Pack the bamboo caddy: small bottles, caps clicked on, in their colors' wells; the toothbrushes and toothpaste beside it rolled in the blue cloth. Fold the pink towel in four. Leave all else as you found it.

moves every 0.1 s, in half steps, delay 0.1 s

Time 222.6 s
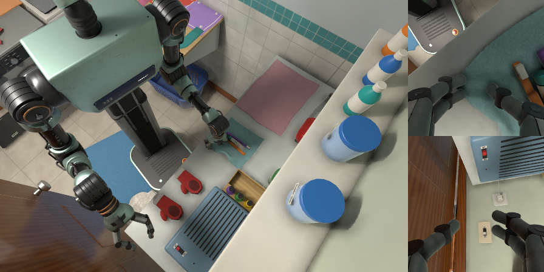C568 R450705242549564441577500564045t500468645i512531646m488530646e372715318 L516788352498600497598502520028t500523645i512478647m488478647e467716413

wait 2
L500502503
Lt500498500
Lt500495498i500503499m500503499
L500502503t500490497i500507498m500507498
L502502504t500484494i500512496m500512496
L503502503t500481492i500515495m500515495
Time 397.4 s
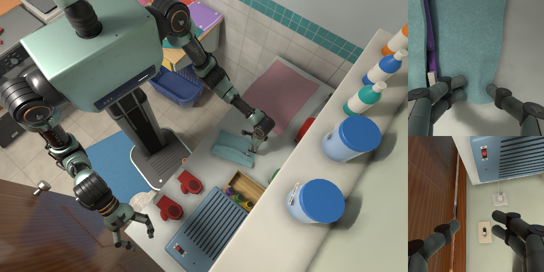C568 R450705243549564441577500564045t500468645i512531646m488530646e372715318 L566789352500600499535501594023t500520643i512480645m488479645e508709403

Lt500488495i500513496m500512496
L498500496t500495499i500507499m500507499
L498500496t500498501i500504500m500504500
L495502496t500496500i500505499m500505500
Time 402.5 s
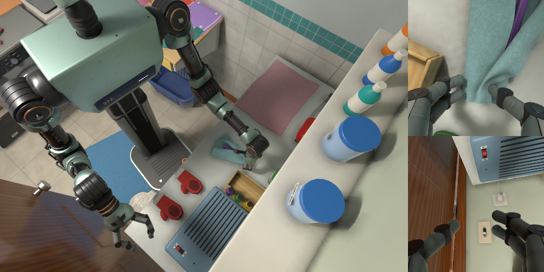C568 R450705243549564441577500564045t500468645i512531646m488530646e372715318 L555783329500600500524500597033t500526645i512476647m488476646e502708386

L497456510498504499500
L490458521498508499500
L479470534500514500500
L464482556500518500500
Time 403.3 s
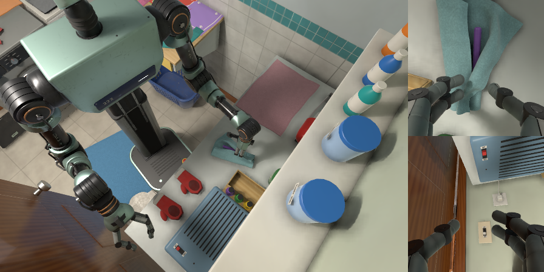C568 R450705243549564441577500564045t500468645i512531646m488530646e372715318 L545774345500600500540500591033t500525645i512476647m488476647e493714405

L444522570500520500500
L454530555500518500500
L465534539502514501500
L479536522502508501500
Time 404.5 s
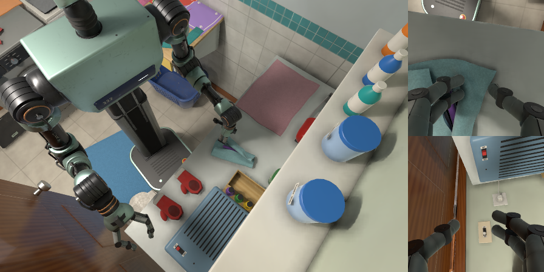C568 R450705243549564441577500564045t500468645i512531646m488530646e372715318 L530785362500600500558500582033t500525645i512476647m488476647e480715423

L493506502500512500500
hold
hold
L499500502
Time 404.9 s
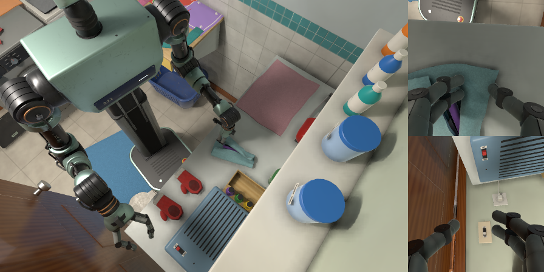C568 R450705243549564441577500564045t500468645i512531646m488530646e372715318 L529786362500600500564500577033t500525645i512476647m488476647e479715423

hold
hold
L499500502
L499504502
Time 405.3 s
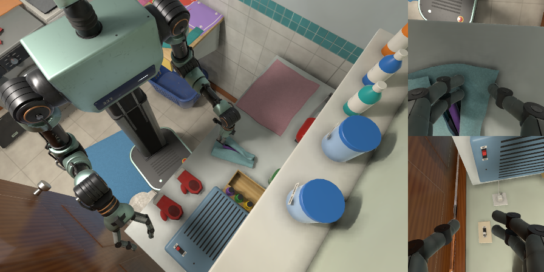C568 R450705243549564441577500564045t500468645i512531646m488530646e372715318 L529786362500600500564500577033t500525645i512476647m488476647e479715423

L499508502502500501500
L497510500
L497508500
L499498502
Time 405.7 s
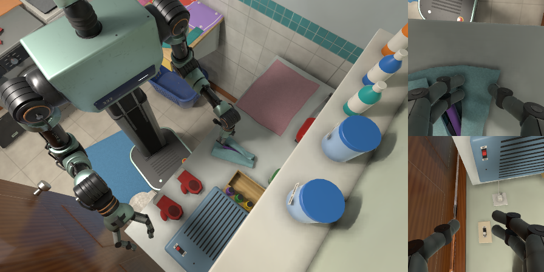C568 R450705243549564441577500564045t500468645i512531646m488530646e372715318 L529788362500600500564500577032t500526645i512476647m488476646e479715422

hold
Lm500499501
Lm500499501
hold
hold
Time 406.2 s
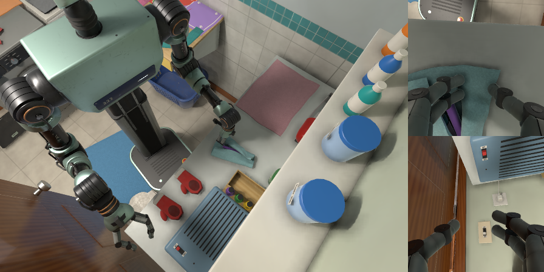C568 R450705243549564441577500564045t500468645i512531646m488530646e372715318 L529788362500600500564500577032t500526645i512476647m488476646e479715422

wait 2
L500502503t500498500i500502500m500501500
L499504502t500495499i500504499m500504499
L497502500t500489497i500509498m500509498
L497502500t500481493i500514495m500515495
Lt500478490i500518494m500519494
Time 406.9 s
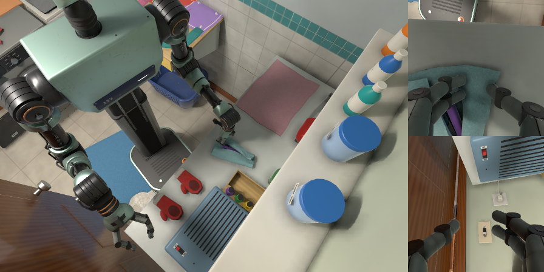C568 R450705243549564441577500564045t500468645i512531646m488530646e372715318 L529788362500600500564500577025t500521644i512479646m488479646e479715422

L498502499t500482492i500515495m500516495
Lt500491497i500509498m500510498
L496500499t500498501i500504500m500504500
L496502499t500501503i500501501m500501501
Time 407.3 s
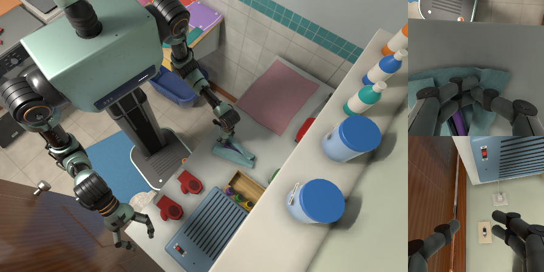C568 R450705243549564441577500564045t500468645i512531646m488530646e372715318 L529789361499600501564500577000t500502637i512495641m488495641e479715421

Lt500502503i500500501m500501501
L498502499t500501502i500501501
Lt500499501i500503500m500502501
L498502499t500497500i500504499m500503500
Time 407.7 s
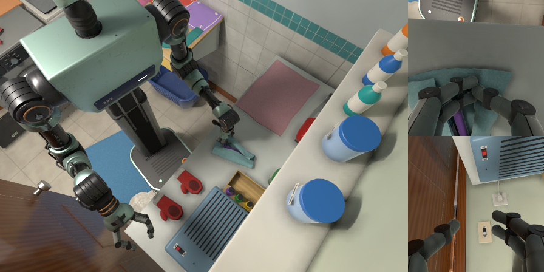C568 R450705243549564441577500564045t500468645i512531646m488530646e372715318 L528789361500600501563500577000t500503640i512494643m488496642e478715420

L496504499t500493497i500507497m500506498
L496504499t500491496i500508497m500507497
Lt500487493i500511495m500510496
L496504499t500487493i500511495m500510496
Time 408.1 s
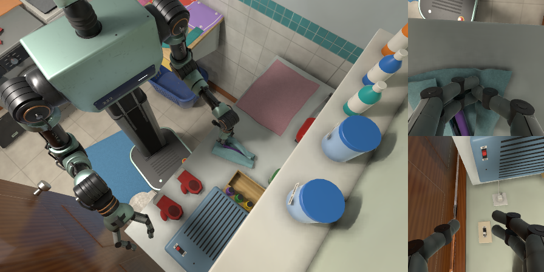C568 R450705243549564441577500564045t500468645i512531646m488530646e372715318 L528789360500600500564500577000t500503640i512496643m488497642e478715420

Lt500487493i500511495m500511496
Li500511495m500511495
Lt500487493
Lt500486493i500512495
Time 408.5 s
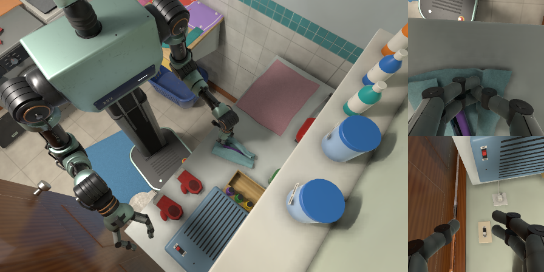C568 R450705243549564441577500564045t500468645i512531646m488530646e372715318 L528789360500600500564500577000t500502640i512497643m488498643e478715420

hold
Lt500486492i500512494m500511495
Lm500512495
Lt500485492
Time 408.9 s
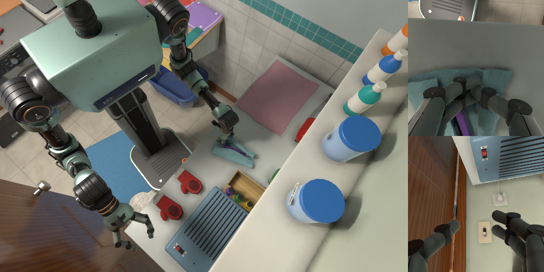C568 R450705243549564441577500564045t500468645i512531646m488530646e372715318 L528789360500600500564500577000t500501641i512498644m488498643e478715420

hold
Li500513493
Lt500485491m500512494
hold
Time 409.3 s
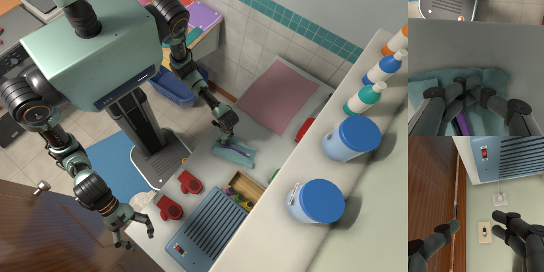C568 R450705243549564441577500564045t500468645i512531646m488530646e372715318 L528789360500600500564500577000t500501641i512498644m488499643e478715420

hold
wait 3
L497500500
L497496500t500491495i500508496m500507497
L499492502t500504501i500496501m500497501
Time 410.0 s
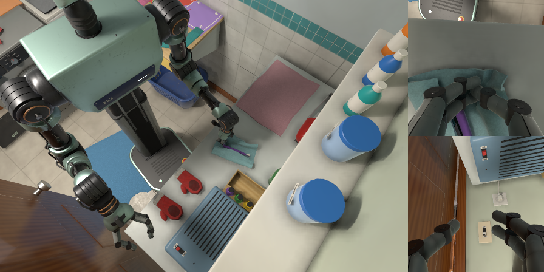C568 R450705243549564441577500564045t500468645i512531646m488530646e372715318 L528789360500600501564500577000t500501641i512499644m488498644e477715420

L499486502499502502500t500511504i500490503m500491503
L497482503499506502500t500516504i500485502m500485502
L497480503500510500500t500511504i500492502m500491502
L502480501500512500500t500513502i500488501m500488501
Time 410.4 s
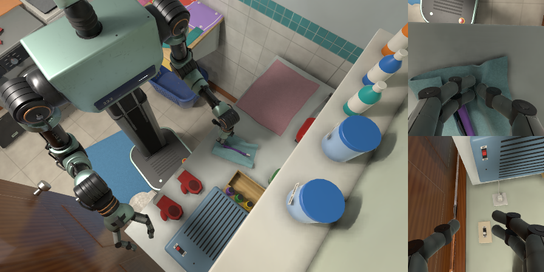C568 R450705243549564441577500564045t500468645i512531646m488530646e372715318 L527786360499600500566501575006t500512645i512489646m488489646e478715421

L502480501500514500500t500505500i500496500m500496500
L503478500498516499500t500510500i500490500m500490500
L502478501500516500500t500503500i500497500m500497500
L502478501500516500500t500509500i500490500m500491500
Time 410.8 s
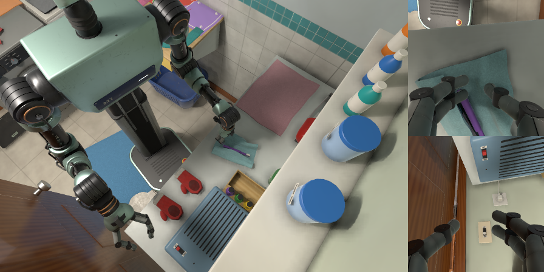C568 R450705243549564441577500564045t500468645i512531646m488530646e372715318 L528781360500600500574500568024t500521645i512480646m488480647e478715422

L503480500500516500500t500503500i500496500m500496500
L503482500500516500500t500509500i500490500m500490500
L504482498500518500500t500503500i500497500m500497500
L504484501500520500500t500509500i500491500m500491500
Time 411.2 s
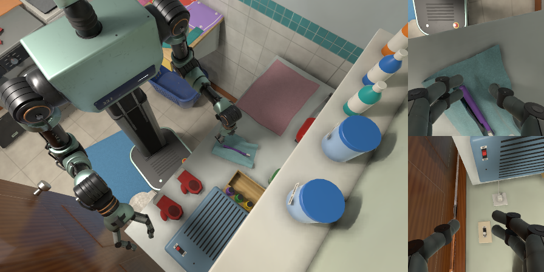C568 R450705243549564441577500564045t500468645i512531646m488530646e372715318 L529777360500600500581500558038t500528646i512473647m488473647e479715422

L504486501500524500500t500503500i500497500m500497500
L506486500500526500500t500509500i500490500m500490500
L507486498500526500500t500503500i500497500m500497500
L507486498500524500500t500510500i500490500m500490500
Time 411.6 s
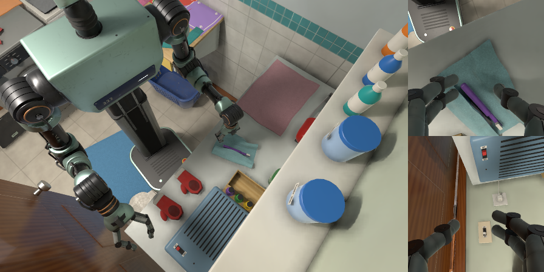C568 R450705243549564441577500564045t500468645i512531646m488530646e372715318 L530775359499600500590500543052t500535646i512466647m488466647e481715422

L507486498500524500500t500503500i500497500m500497500
L508488496500526500500t500510500i500490500m500490500
L510488498500526500500t500503500i500497500m500497500
L511488496500524500500t500510500i500490500m500490500
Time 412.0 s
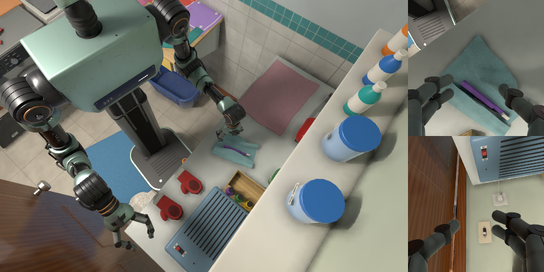C568 R450705243549564441577500564045t500468645i512531646m488530646e372715318 L532772358499600500597501524067t500543646i512459647m488459647e483715421

L511488496500524500500t500503500i500496500m500496500
L511490496500526500500t500510500i500490500m500490500
L512490495500526500500t500504500i500496500m500496500
L514488493500526500500t500509500i500491500m500491500
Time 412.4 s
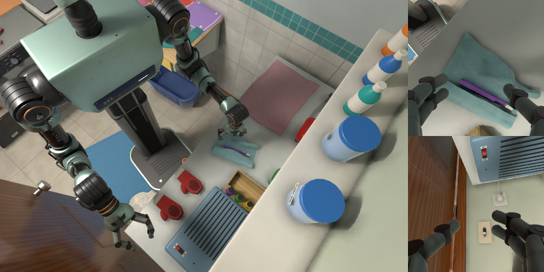C568 R450705243549564441577500564045t500468645i512531646m488530646e372715318 L535770357499600501600501506082t500550646i512451647m488451647e486715420

L514490493500524500500t500503500i500497500m500497500
L515490494498524499500t500509500i500491500m500491500
L515492494498526499500t500502500i500498500m500498500
L516492493500526500500t500510500i500491500m500491500
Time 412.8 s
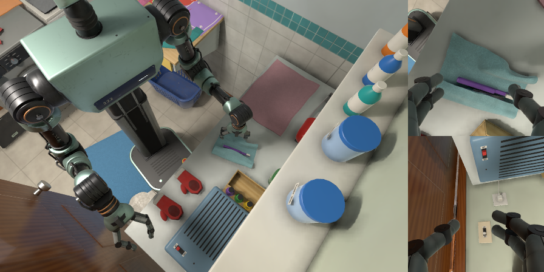C568 R450705243549564441577500564045t500468645i512531646m488530646e372715318 L538768356500600500599500487096t500557646i512444647m488444647e489714418

L516494493500524500500t500502499i500498499m500498499
L515494494500522500500t500509499i500491499m500491499
L512496495500520500500t500502499i500497499m500497499
L509496495500516500500t500507500i500493500m500493500
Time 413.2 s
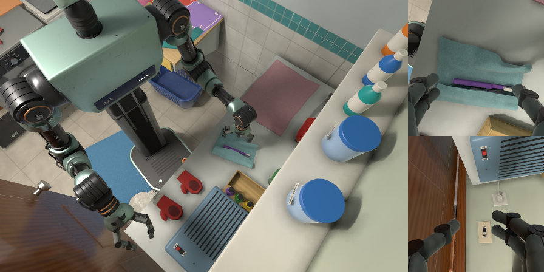C568 R450705243549564441577500564045t500468645i512531646m488530646e372715318 L542767354499600501595501469109t500564646i512438647m488438647e492714416

L507496498500510500500
L503498500500506500500i500496500m500496500
L500498500
hold
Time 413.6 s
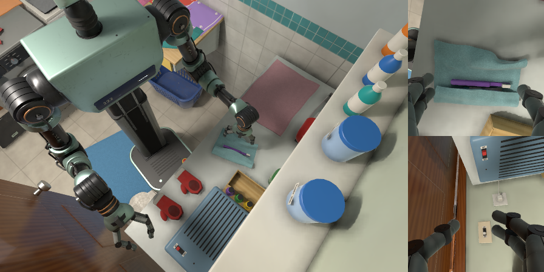C568 R450705243549564441577500564045t500468645i512531646m488530646e372715318 L543767353499600501593501463119t500569646i512432646m488432647e494714415

hold
L490536497500504500500
L485574493500508500500
L488588495500506500500
L494582498498504499500
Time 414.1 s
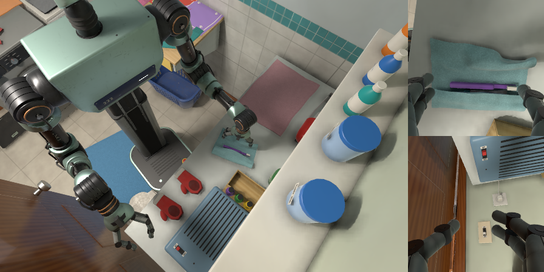C568 R450705243549564441577500564045t500468645i512531646m488530646e372715318 L542775352499600501592501460120t500569646i512432646m488432647e491714413

L497550500
L499516502
hold
hold
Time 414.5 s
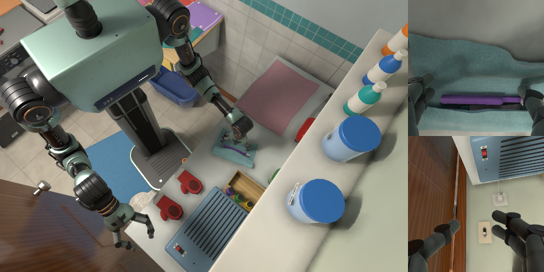C568 R450705243549564441577500564045t500468645i512531646m488530646e372715318 L541786352499600500591501458120t500569646i512432646m488432647e490715410

hold
L499502502
L499506502
L499506502
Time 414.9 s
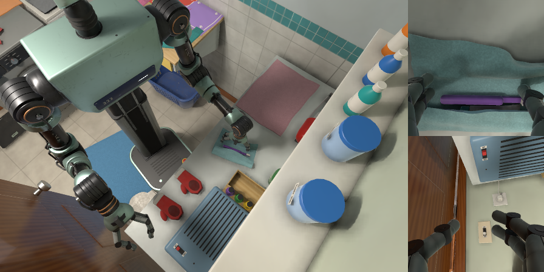C568 R450705243549564441577500564045t500468645i512531646m488530646e372715318 L541787352499600500591501459120t500569646i512432646m488432647e489715410

L499506502
L499508502
L499508502
L499508502
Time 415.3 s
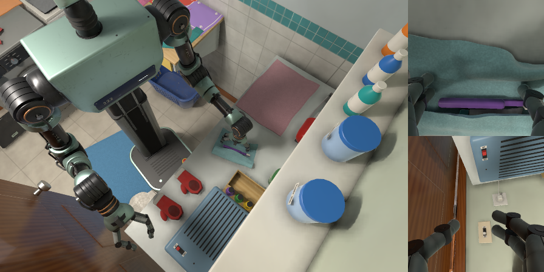C568 R450705243549564441577500564045t500468645i512531646m488530646e372715318 L541789352500600500591501459120t500569646i512432646m488432647e489715410

L499498502
hold
hold
hold
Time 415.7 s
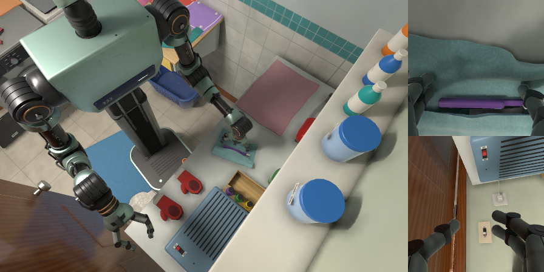C568 R450705243549564441577500564045t500468645i512531646m488530646e372715318 L541788352500600500591500459120t500569646i512432646m488432646e490715410

hold
hold
hold
L499502502
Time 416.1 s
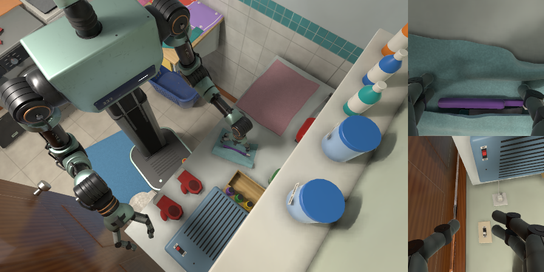C568 R450705243549564441577500564045t500468645i512531646m488530646e372715318 L541788352500600500591500459121t500570645i512432646m488432646e489715410

L496502502m500501501
L492502501t500499500
L484502500
L483502499i500501501m500501500
L483502499
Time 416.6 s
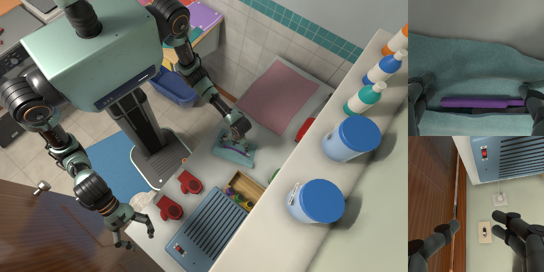C568 R450705243549564441577500564045t500468645i512531646m488530646e372715318 L540789352500600500591501458121t500570645i512432646m488432647e488715410

L483502499
L482502500
L482502500t500498501m500499500
L482502500
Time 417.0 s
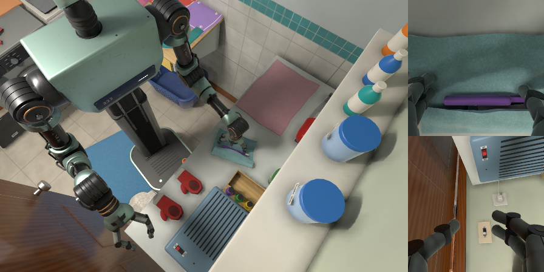C568 R450705243549564441577500564045t500468645i512531646m488530646e372715318 L537789351500600500591501458120t500570645i512432647m488433647e486716410

L482502500
L480502499
L482502500
L484502500t500498500m500499499
